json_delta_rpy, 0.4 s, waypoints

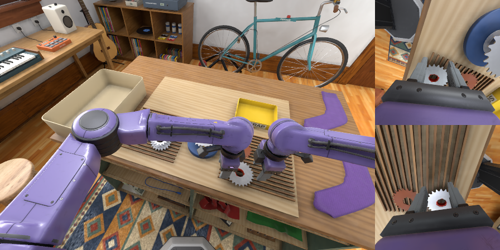R 379 -259 881, 1 0 -100, -100 7 -1, 50. L 387 -130 880, 1 0 -100, 100 -7 1, 50. Base. Head 0 50. Camera 126 0 1430, 64 0 -76, 0 -100 0

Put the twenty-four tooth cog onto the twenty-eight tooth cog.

{"right": {"position": {"x": -1.3, "y": 0.3, "z": -1.9}, "rotation": {"roll": 0.0, "pitch": 0.2, "yaw": 0.1}}, "left": {"position": {"x": -1.4, "y": 0.0, "z": -1.5}, "rotation": {"roll": 0.1, "pitch": 0.3, "yaw": 0.0}}, "base": {"forward": 0.2, "left": 0.0, "turn_left": 0.0}}
